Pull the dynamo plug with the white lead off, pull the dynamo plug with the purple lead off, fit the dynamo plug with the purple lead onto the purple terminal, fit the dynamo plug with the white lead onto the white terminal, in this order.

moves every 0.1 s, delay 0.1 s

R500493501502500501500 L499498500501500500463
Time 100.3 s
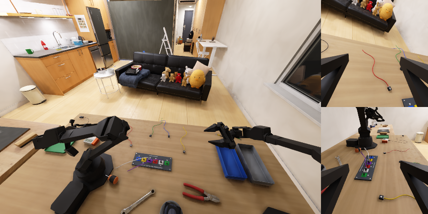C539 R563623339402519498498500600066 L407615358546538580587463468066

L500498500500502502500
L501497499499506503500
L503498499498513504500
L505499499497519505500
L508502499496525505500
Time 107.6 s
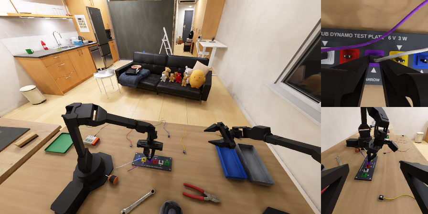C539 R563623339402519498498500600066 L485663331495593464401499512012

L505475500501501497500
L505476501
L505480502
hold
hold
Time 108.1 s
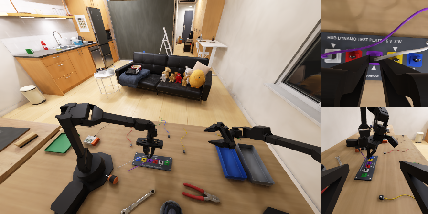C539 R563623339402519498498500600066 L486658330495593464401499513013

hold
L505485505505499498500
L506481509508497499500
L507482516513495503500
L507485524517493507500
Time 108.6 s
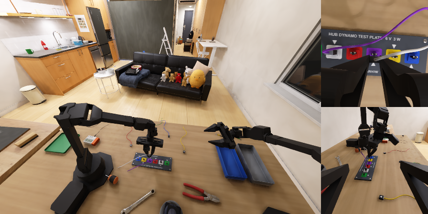C539 R563623339402519498498500600066 L486656332494595468401497510012

L509487535522489510500
L510490543526485512500
L510493548529483513500
L511495550531482513500
L510497551531482511500
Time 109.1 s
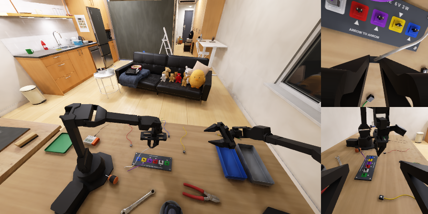C539 R563623339402519498498500600066 L488654346481598496403481486012

L510498551532482510500
L511499552532482509500
L511500552533482508500
L511502552533482507500
L511504551534483506500
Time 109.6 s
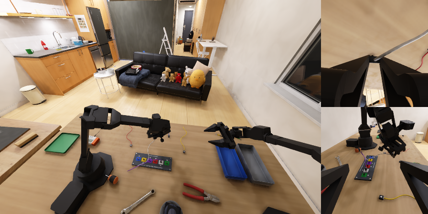C539 R563623339402519498498500600066 L491656368461586532416482448012

L510507548532485505500
L509510544530487504500
L508513537523490503500
L506515530515492502500
L505512521508495502500
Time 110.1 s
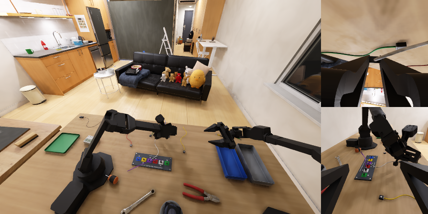C539 R563623339402519498498500600066 L494663383448568552428498430012

L504508514
L504505509
L505503505
L504501504
hold
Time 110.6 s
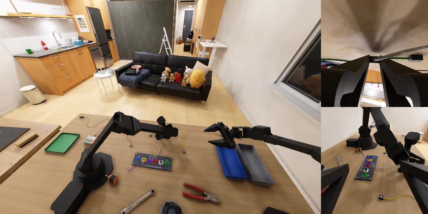C539 R563623339402519498498500600066 L494667386445565552430498429012

hold
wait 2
L502496504502501498500
L501498504502501499500
L501500503
hold
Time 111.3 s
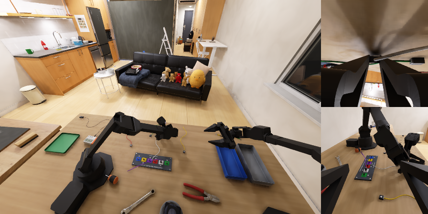C539 R563623339402519498498500600066 L494668386446565553430499429012

hold
L500499502500501499520
hold
hold
hold
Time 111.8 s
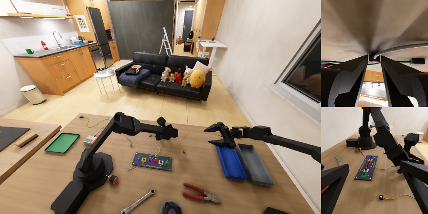C539 R563623339402519498498500600066 L494668386445564553429499429021

hold
hold
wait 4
L508490502501501496500
L514482500502501495500
L520475494
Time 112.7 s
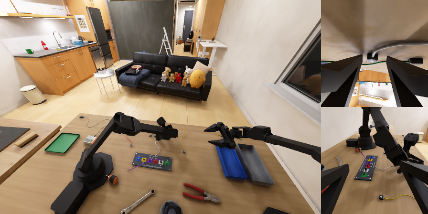C539 R563623339402519498498500600066 L494668386445564553429499429032

L522469488501501495492
L517463482501501493500
L510458480500502489500
L507452474497500480500
L504453467492498471500
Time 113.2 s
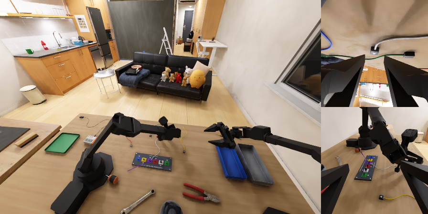C539 R563623339402519498498500600066 L499660380450568554428502430024

L505459458488496465500
L506465452486495462500
L506472448484493462500
L506478446483491462500
L506482445481488464500
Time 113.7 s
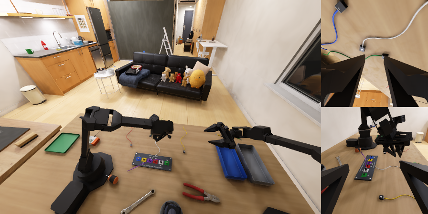C539 R563623339402519498498500600066 L500650363481591537439519423024

L506485445480486465500
L506488445479484467500
L506490446478483469500
L506494450479482473500
L506498455480482477500
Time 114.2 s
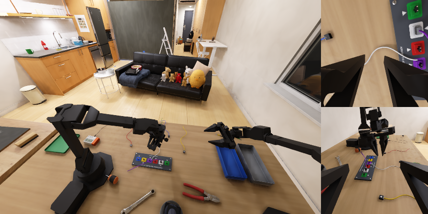C539 R563623339402519498498500600066 L501648344514598512462517409024

L506502464483483482500
L505505472486485487500
L504508481490490493500
L503510488494494497500
L502508493497498499500
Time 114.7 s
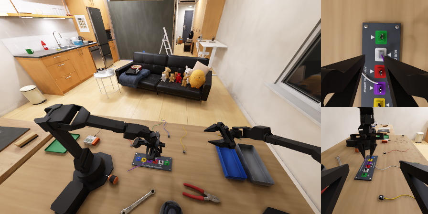C539 R563623339402519498498500600066 L502653330533594495487500401024

hold
hold
hold
hold
L502507499
L502515498
